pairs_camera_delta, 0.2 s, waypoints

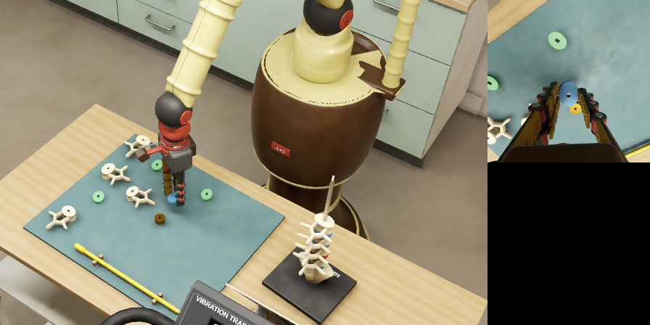R -165 75 1786, -4 69 72, 45 66 -61, 32. Base. Camera 1417, 5 -70 -72

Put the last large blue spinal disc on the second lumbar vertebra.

position x=+0 y=+0 z=+0 grip=-5 | base forward=+0 left=+0 turn_left=+0.0
